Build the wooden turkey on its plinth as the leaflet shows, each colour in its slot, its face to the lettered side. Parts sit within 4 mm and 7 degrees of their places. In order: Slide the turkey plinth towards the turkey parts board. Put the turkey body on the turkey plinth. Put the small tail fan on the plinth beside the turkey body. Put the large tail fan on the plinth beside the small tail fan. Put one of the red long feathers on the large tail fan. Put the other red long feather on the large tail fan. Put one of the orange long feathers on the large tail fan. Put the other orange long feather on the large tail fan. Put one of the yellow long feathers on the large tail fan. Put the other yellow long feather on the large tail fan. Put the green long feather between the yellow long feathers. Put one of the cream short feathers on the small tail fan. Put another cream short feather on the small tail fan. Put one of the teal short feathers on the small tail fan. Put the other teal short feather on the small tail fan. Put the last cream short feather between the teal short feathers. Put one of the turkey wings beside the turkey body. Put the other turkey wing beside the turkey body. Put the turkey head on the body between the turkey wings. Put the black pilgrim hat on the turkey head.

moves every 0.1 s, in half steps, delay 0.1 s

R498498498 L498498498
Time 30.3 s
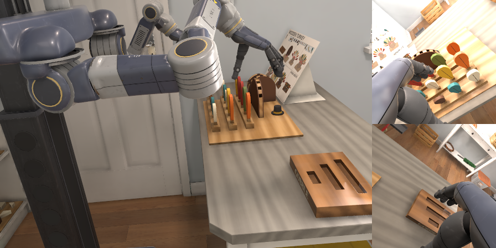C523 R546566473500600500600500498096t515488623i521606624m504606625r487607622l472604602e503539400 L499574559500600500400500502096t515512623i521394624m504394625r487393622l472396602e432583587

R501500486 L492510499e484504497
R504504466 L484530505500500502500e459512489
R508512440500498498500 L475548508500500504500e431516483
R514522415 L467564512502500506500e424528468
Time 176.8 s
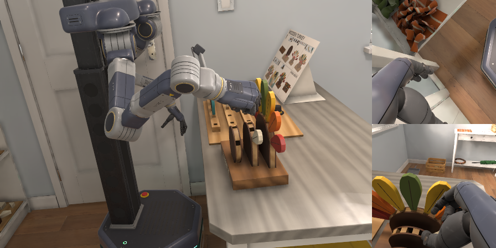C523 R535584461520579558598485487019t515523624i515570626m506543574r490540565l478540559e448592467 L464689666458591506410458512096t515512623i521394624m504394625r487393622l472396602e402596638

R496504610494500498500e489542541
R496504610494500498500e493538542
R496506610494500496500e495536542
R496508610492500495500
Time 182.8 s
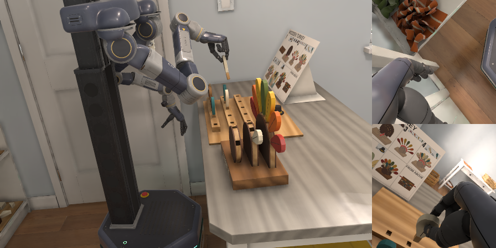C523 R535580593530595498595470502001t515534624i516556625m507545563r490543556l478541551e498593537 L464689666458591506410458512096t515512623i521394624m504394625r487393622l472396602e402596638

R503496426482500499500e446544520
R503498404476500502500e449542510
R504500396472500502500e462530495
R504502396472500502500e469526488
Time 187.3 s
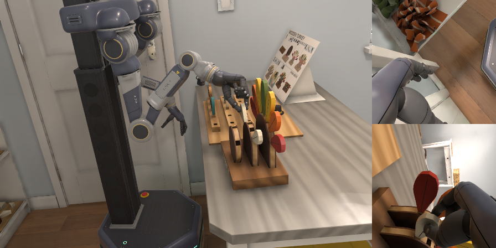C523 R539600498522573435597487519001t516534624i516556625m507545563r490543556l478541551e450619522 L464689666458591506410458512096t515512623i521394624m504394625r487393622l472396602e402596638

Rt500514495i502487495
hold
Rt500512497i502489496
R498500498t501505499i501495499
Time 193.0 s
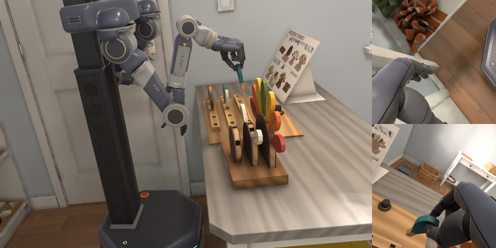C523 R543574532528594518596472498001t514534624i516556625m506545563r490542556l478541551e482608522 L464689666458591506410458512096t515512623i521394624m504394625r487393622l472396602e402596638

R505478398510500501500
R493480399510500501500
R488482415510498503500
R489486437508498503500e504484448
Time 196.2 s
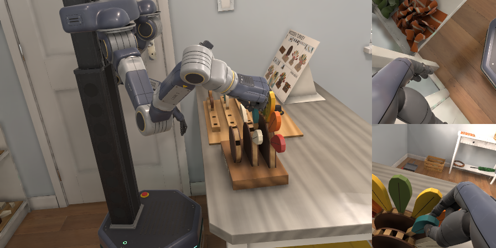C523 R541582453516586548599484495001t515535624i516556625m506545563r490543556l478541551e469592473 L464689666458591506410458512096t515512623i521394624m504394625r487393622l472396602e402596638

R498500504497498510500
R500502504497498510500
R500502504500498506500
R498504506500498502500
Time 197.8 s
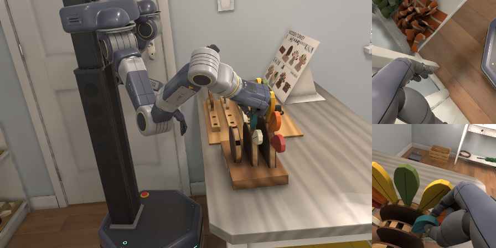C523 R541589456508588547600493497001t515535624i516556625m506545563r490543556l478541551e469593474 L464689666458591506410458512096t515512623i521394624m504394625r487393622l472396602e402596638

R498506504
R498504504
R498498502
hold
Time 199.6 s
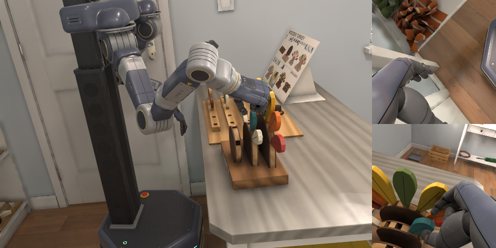C523 R540584455508588547600493497017t515524624i515570626m506543567r490542559l478541554e470591473 L464689666458591506410458512096t515512623i521394624m504394625r487393622l472396602e402596638

R480450551r500500504l500500503e463498481
R482466583500502496500m500500502r500500502l500500502e458514493
R485484601500502496500m500500502r500500502e473532516
R488498607500502496500m500500502l501500501e490542533
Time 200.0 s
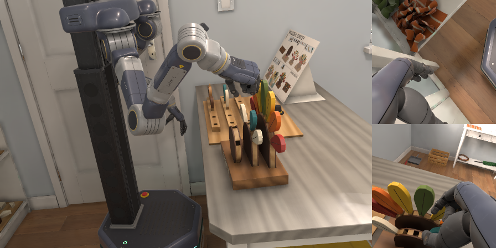C523 R536575467511588546599490495018t515523624i515571626m506543571r490541564l478540558e464591470 L464689666458591506410458512096t515512623i521394624m504394625r487393622l472396602e402596638

R494508610500502494500m500500502l501500501e495544542
R494514608498502494500m500500502r500499501
R494516606498502496500l500499501
R494518606500502496500
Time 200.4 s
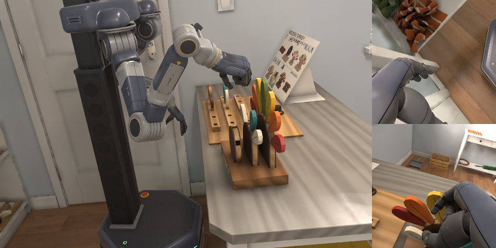C523 R535577491515588544599486494018t515523624i515571626m506543573r490540566l479540559e462600478 L464689666458591506410458512096t515512623i521394624m504394625r487393622l472396602e402596638

R494518606500502494500m500501501
R496518606498502494500
R496520606498502494500
R494520606498502494500
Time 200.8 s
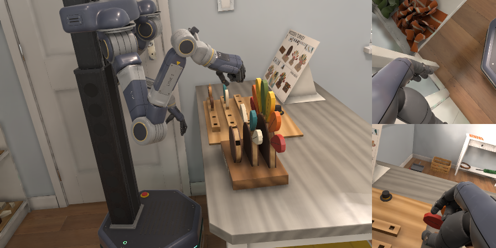C523 R534581515519588543598482492019t515523624i515571626m507544574r490540566l478539560e461608489 L464689666458591506410458512096t515512623i521394624m504394625r487393622l472396602e402596638

R494518606498502494500
R494518606498502496500e493518540
R494520606498502496500e495516544
R494520604498504494500
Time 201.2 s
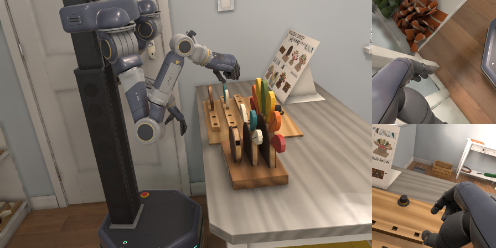C523 R534586538523588542597479491019t515523624i515571626m507544574r490540566l478539560e460613500 L464689666458591506410458512096t515512623i521394624m504394625r487393622l472396602e402596638

R496520604500504494500
R496520604500502494500
R496524604498502494500
R499526602498502494500
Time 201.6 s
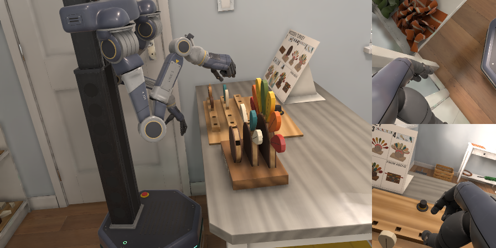C523 R533591562528587541596475489019t515523624i515571626m507544574r490540566l478539560e460616509 L464689666458591506410458512096t515512623i521394624m504394625r487393622l472396602e402596638

R499528602498502496500
R499530600498502496500e543490521
R499532598500502494500e540490523
R499534590500502494500e534490527
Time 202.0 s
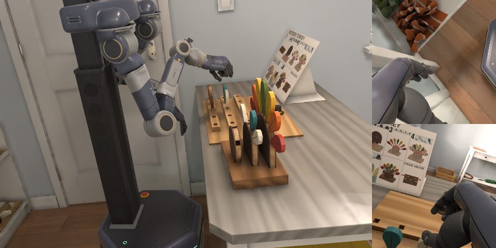C523 R534597584532587539595471488019t515523624i515571626m507544574r490540566l478539560e467615514 L464689666458591506410458512096t515512623i521394624m504394625r487393622l472396602e402596638

R497532568
R497528542500502498500
R497516518
R498504504
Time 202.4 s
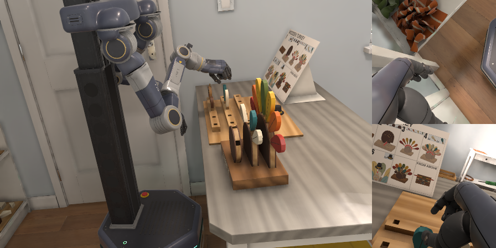C523 R534604598534586538594469486019t515523624i515571626m507544574r490540566l478539560e472613519 L464689666458591506410458512096t515512623i521394624m504394625r487393622l472396602e402596638

hold
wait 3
R498500496
R498500494
hold
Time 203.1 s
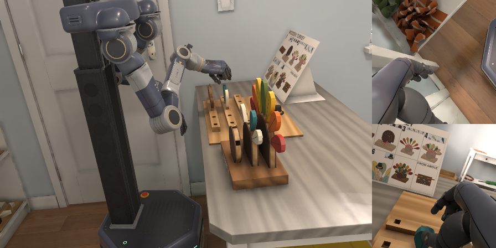C523 R534604598534586538594469486019t515523624i515571626m507544574r490540566l478539560e472613519 L464689666458591506410458512096t515512623i521394624m504394625r487393622l472396602e402596638

hold
hold
R498514500t500505500i500494500
R498528500
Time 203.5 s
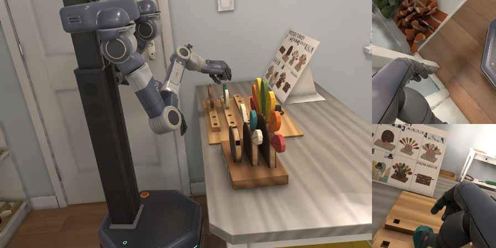C523 R534604597534586538594469486018t515524624i515570626m507544574r490540566l478539560e472613519 L464689666458591506410458512096t515512623i521394624m504394625r487393622l472396602e402596638

R498534500i500494500
R500534500t500504500i500494500
R498524500i500494500
R498512498t500504500i501493500
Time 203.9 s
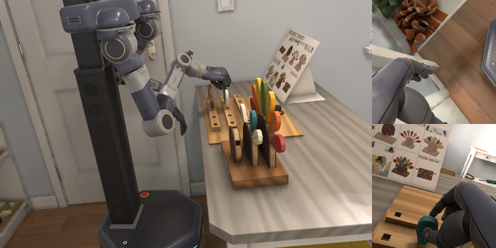C523 R534612598534586538594469486008t515529624i515562626m507544574r490540566l478539560e466616518 L464689666458591506410458512096t515512623i521394624m504394625r487393622l472396602e402596638

R500506498t500504500i501493500
Rt500504500i501493499
Rt500501500i500496499
Rt500507498i501492497m500500498r500500499l501500499
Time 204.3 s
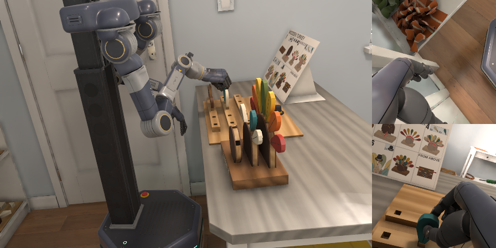C523 R534613598534586538594469486003t515532625i516556626m507544574r490540566l478539560e464616518 L464689666458591506410458512096t515512623i521394624m504394625r487393622l472396602e402596638

Rt501513496i502487495m500500497r500500497l501500497
Rt501515495i502486494m500500497
R498494498t501515495i502485494m500500497r500500497l501501497
R498488498m500500497r500500497l501501497
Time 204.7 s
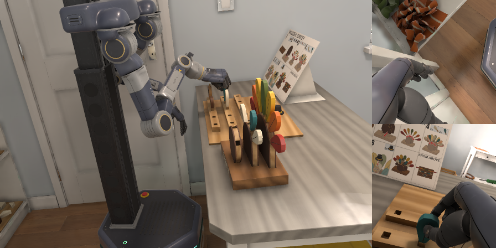C523 R534613598534586538594469486002t515533624i516555626m507544571r490540563l479539557e464616518 L464689666458591506410458512096t515512623i521394624m504394625r487393622l472396602e402596638

R498476500i503485495m500500497
R498460498m500500497r500500497l500500498
R500438494496498500500e562476506
R501420488494498502500i502485494m500500497r500501497l500500498e577464512
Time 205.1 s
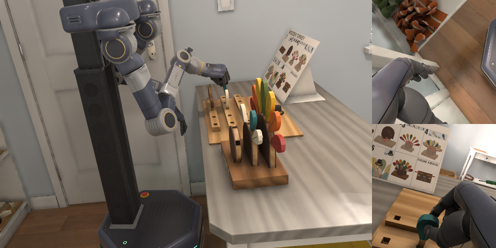C523 R534606597534586538594469486001t514533624i517555626m507544567r490540560l479540554e468615519 L464689666458591506410458512096t515512623i521394624m504394625r487393622l472396602e402596638

R502412472492498503500e575460511
R503412454490498503500t503514496m500500497r500501498l500501498e568460507
R503422434488498503500e553466494
R504436418488500503500e537470481
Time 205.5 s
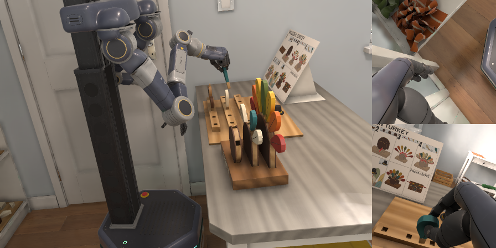C523 R535588590532589532595470490001t514533624i517554626m507544564r490541557l478540552e484607521 L464689666458591506410458512096t515512623i521394624m504394625r487393622l472396602e402596638

R507448410488500503500t504515495m500501499r500501499l500501499e526476470
R507458406488498503500e519480463
R505466402488498503500e511484457
R503472400486498503500i501487495r499502499
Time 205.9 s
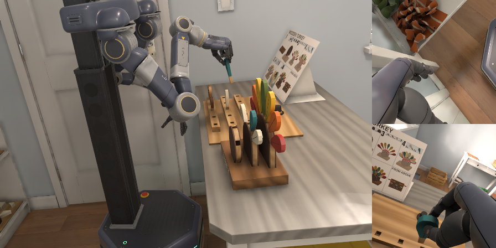C523 R536577569529592524596471494002t515533624i517554626m507545563r490542556l478542551e490601514 L464689666458591506410458512096t515512623i521394624m504394625r487393622l472396602e402596638

R501476398486498503500
R501478398486498503500
R503480400486498503500
R503482400486500505500
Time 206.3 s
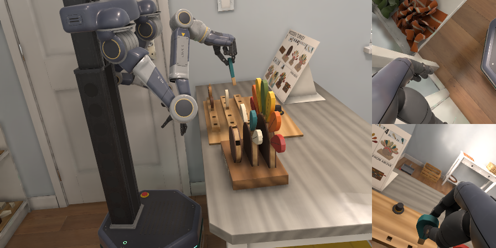C523 R537572546527595515596473498002t515533624i516554626m507545563r490543555l478542550e490599504 L464689666458591506410458512096t515512623i521394624m504394625r487393622l472396602e402596638

R505484398486500503500e484484443
R505488398488498503500e472478422
R503492398488498503500e456474409
R503498398488500503500e443474408
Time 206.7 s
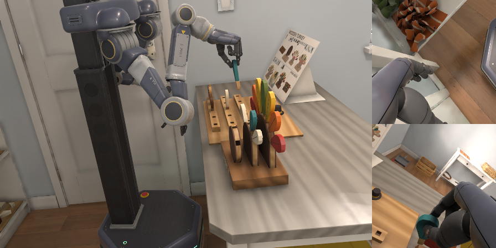C523 R538569524524597505597476502002t515533624i516554626m507545563r490543555l478542550e486595491 L464689666458591506410458512096t515512623i521394624m504394625r487393622l472396602e402596638

R503508398488500503500e430482421
R503518402490498503500e430500449
R503534410490498501500e433522483
R502548422490500501500
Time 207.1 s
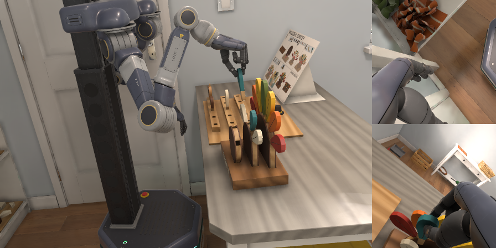C523 R539572501521598497598479505002t515533624i516554626m507545563r490543555l478542550e472592474 L464689666458591506410458512096t515512623i521394624m504394625r487393622l472396602e402596638

R502546448
R500536472496500500500
R499520488
hold
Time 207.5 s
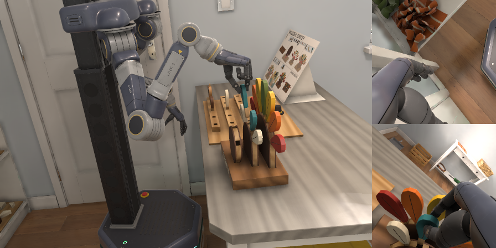C523 R539582491521598493598480506002t515533624i516554626m507545563r490543555l478542550e461599477 L464689666458591506410458512096t515512623i521394624m504394625r487393622l472396602e402596638

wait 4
R498498502
hold
hold
R500500502
R502502500500502504500
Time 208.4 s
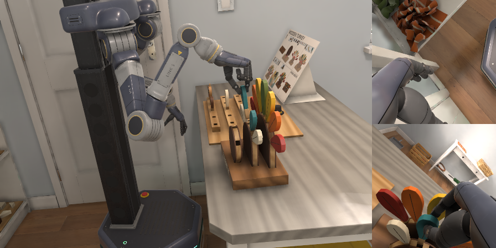C523 R539582491521598493598480506002t515533624i516554626m507545563r490543555l478542550e461600477 L464689666458591506410458512096t515512623i521394624m504394625r487393622l472396602e402596638

R502504496499502508500
R500506494
R498508496
R498508496
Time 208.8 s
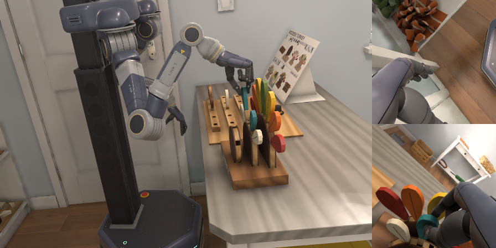C523 R540583490517598492598483505002t515533624i516554626m507545563r490543555l478542550e462598476 L464689666458591506410458512096t515512623i521394624m504394625r487393622l472396602e402596638

R498508496
R498508496
R498508496
R498508496
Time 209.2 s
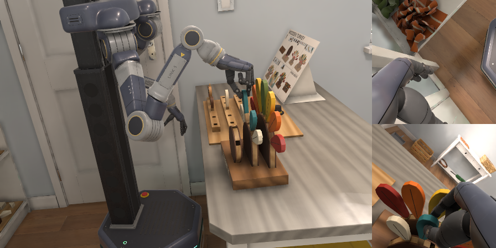C523 R540585489517598492598483505002t515533624i516554626m507545563r490543555l478542550e460600477 L464689666458591506410458512096t515512623i521394624m504394625r487393622l472396602e402596638

R498508496
R498508496
R498508496
R498508496
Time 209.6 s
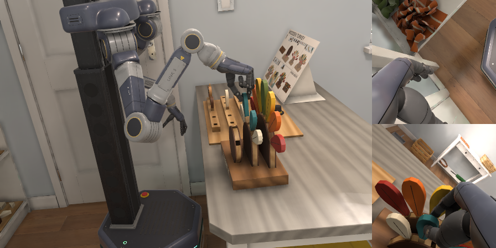C523 R540587488517598493598483505002t515533624i516554626m507545563r490543555l478542550e459601479 L464689666458591506410458512096t515512623i521394624m504394625r487393622l472396602e402596638

R498508496
R498508494
R498508496
hold
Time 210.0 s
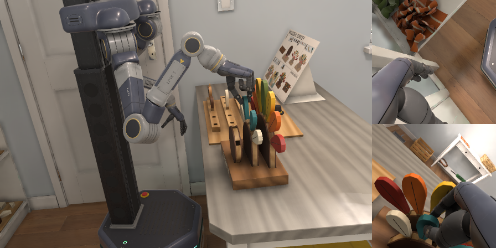C523 R540589487517598493598483505002t515533624i516554626m507545563r490543555l478542550e458603480 L464689666458591506410458512096t515512623i521394624m504394625r487393622l472396602e402596638

R498502500
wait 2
Rt502511497i502490497
R500502498t501504499i501497499
Rt500499500i500501500
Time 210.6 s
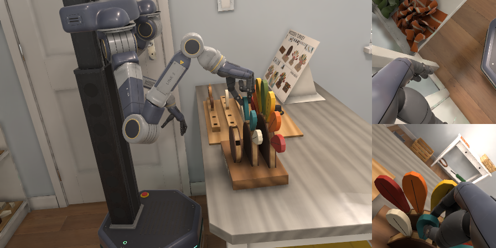C523 R540590486518598492598483505002t516533624i516555626m507545563r490543555l478542550e457603480 L464689666458591506410458512096t515512623i521394624m504394625r487393622l472396602e402596638

R498500500t499497500i499501499
R498496504t499496500i499502499
R497490508t500496500i499504500
R493472516t500490500i499514500m500498503r500498504l500499504
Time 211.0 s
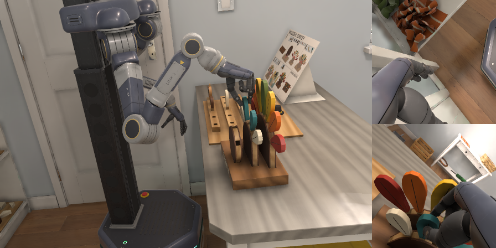C523 R540590486517598492598483505006t515530624i516557625m507545563r490543555l478542550e457603480 L464689666458591506410458512096t515512623i521394624m504394625r487393622l472396602e402596638

R488458525t500493500m500499503l500499503
R485456545502502498500t500497500m500499507r500498507l501498505e526474480
R479462565m500500506r500500504l501500503
R478478585502500496500t500501500m500500506r500500504l500500503
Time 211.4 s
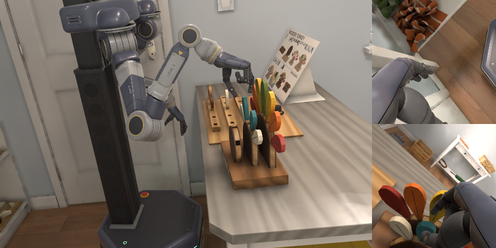C523 R538582492518598493598482504019t515522624i515570625m507544567r490541560l478540554e462599477 L464689666458591506410458512096t515512623i521394624m504394625r487393622l472396602e402596638

R479494599502500494500m500500502l500500503
R484510605502500494500m500500502r500500502l500500502
R490520604504500494500m499500502r500500502
R497526602504502494500l501500501e527514536
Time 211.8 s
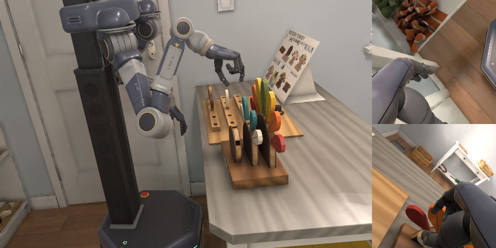C523 R534581513522597494598479504019t515523624i515571625m507543572r490541564l478540558e468599480 L464689666458591506410458512096t515512623i521394624m504394625r487393622l472396602e402596638

R499528602502502494500r500499501e529510536
R499530602502500494500e529512542
R499530602504500494500l500499501e529512546
R499530602504500494500e531508548
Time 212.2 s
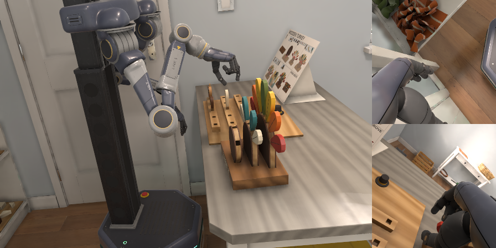C523 R534587536526597496597474502019t515523624i515571625m506543574r490540566l479540559e475602489 L464689666458591506410458512096t515512623i521394624m504394625r487393622l472396602e402596638

R497530602505500492500e528504550
R497532600e528504550
R497536598502500494500e526504554
R495540596502502494500e520506552
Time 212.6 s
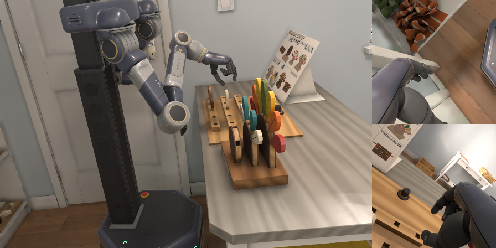C523 R534594558530595499595470501019t515523624i515571625m506543574r490540566l478539560e482603500 L464689666458591506410458512096t515512623i521394624m504394625r487393622l472396602e402596638

R496542588504500494500e513506547
R497538564e504506532
R497532538502500498500e499506518
R497516518
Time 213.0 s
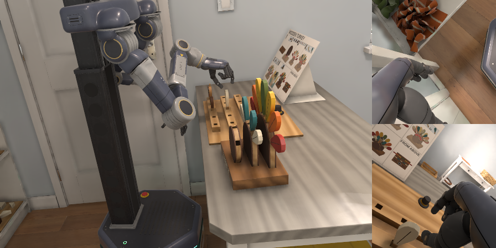C523 R534603577533594500594467500019t515523624i515571625m506543574r490540566l478539560e485604510 L464689666458591506410458512096t515512623i521394624m504394625r487393622l472396602e402596638

hold
hold
R498500498
R498502498t500504500i500496500
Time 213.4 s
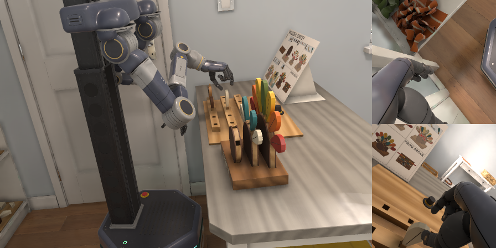C523 R534605580534594501594466500019t515523624i515571625m506543574r490540566l478539560e485605511 L464689666458591506410458512096t515512623i521394624m504394625r487393622l472396602e402596638

R498510498i500495500
R500520498t500504500i500495500
R500528498t500504500i500495500
R498530498500498500500i500495500
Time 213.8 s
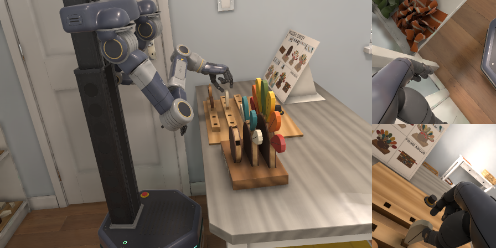C523 R534608579534594501594466500012t516527624i515566626m506543574r490540566l478539560e483606511 L464689666458591506410458512096t515512623i521394624m504394625r487393622l472396602e402596638

R498522500t499504500i500494500
R498512500t499504500i500494500
Rt500504500i501494500
R498500498t500504500i501494500
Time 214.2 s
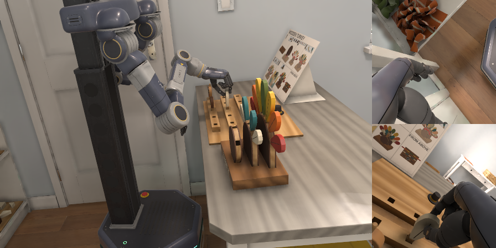C523 R534613580533594501594467501004t515532624i516559626m506543574r490540566l478539560e479608509 L464689666458591506410458512096t515512623i521394624m504394625r487393622l472396602e402596638

Rt501500500i500497500
Rt501505498i501493497m500500499r500500499l501500499
Rt501511496i502489495m501500497r500500497l501500497
Rt501515495i502487494
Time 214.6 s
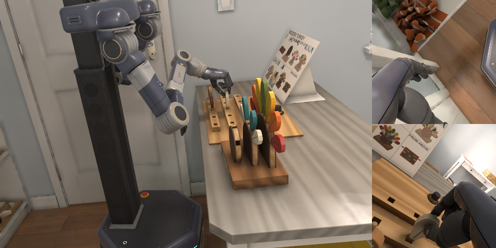C523 R534613579533594501594467501002t515532624i516556625m506543573r490540565l479539559e479608509 L464689666458591506410458512096t515512623i521394624m504394625r487393622l472396602e402596638

R498496500i502488495m500500497r500500497l501500497
R498488500m500500497r500500497l501501497
R500474500m500500497
R500460496m500500497r500500497l500500498
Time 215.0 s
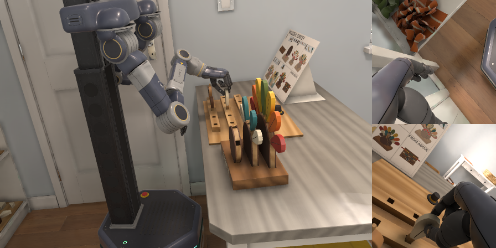C523 R534611579533594501594467501001t515534624i516556625m506544569r490540561l479540555e480608509 L464689666458591506410458512096t515512623i521394624m504394625r487393622l472396602e402596638

R499442480m500500497r500501497l500500498e532478500
R501430462500500502500e533474490
R502428438m500500497r500501498l500501498e520478477
R504432420500500502500e509482465
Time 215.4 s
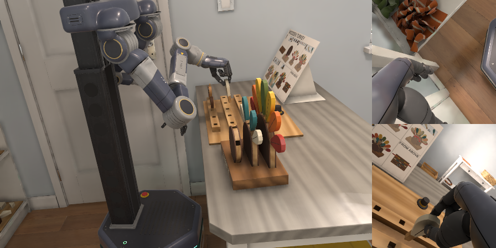C523 R534598574533595501595467501001t515534624i516556625m507544566r490541558l479540553e486604509 L464689666458591506410458512096t515512623i521394624m504394625r487393622l472396602e402596638

R505438410500500504500
R503444406t502514496m500501498r500501499l500501499
R503448404500498504500
R505452402e488482449
